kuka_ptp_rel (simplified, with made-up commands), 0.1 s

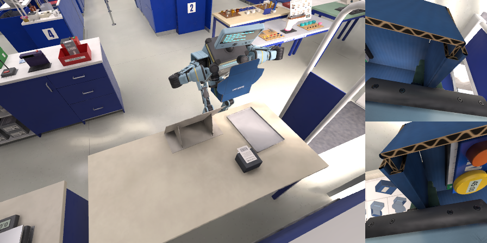R joints 128 68 -69 138 -96 97 -110, 436 -281 159, 44 -1 -90, 3 100 0, 9. L joints 142 11 -86 114 -96 95 -79, 440 -26 160, 44 -1 -90, 4 100 0, 9. Torso joints 300. Base. Camera 1283 -925 1065, -60 23 -76, 41 91 -5

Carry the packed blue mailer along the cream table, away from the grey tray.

R: PTP_REL {A1 0.10, A2 -0.14, A3 0.03, A4 0.10, A5 0.06, A6 0.15, A7 0.21}
R: GRIP(0.0)
L: PTP_REL {A1 0.03, A2 0.14, A3 0.05, A4 0.22, A5 0.02, A6 0.01, A7 0.10}
L: GRIP(6.6)
SET_base({forward -4.0, left -2.9, turn_left -0.87})
